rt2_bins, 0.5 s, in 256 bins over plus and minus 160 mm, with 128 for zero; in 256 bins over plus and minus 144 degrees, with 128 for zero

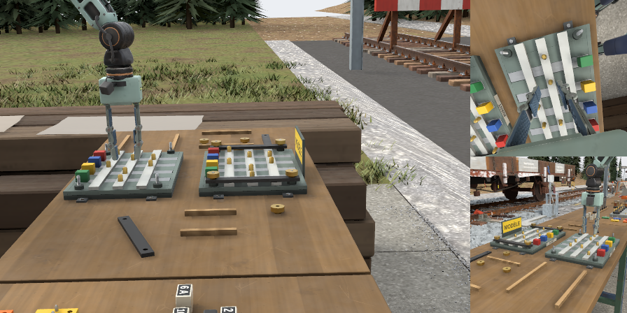R 423 159 88, 2 -1 -100, -100 -1 -2, 42. Base. Camera 667 -1386 439, 2 97 -24, 100 -2 -2

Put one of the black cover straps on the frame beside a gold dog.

0 144 18 131 128 128 135 178 128 128 128
